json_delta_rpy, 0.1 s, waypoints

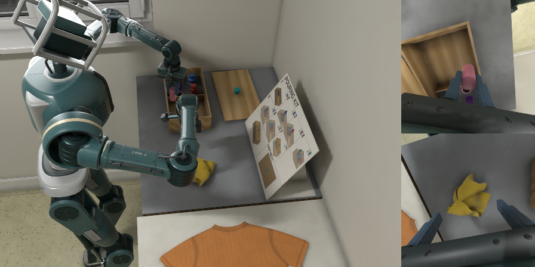R 414 -40 158, -1 0 -100, 9 100 0, 110. L 410 288 147, 0 0 -100, -84 54 0, 26. Base. Camera 206 -1177 1421, 15 68 -72, 98 -20 1

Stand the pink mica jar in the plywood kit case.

{"right": {"position": {"x": -0.4, "y": 0.2, "z": -0.3}, "rotation": {"roll": 0.1, "pitch": 0.0, "yaw": 0.1}}, "left": {"position": {"x": 40.5, "y": 97.1, "z": -13.6}, "rotation": {"roll": 0.3, "pitch": -0.2, "yaw": -0.1}, "grip": 0.00}, "base": {"forward": -0.1, "left": -0.1, "turn_left": 0.0}}
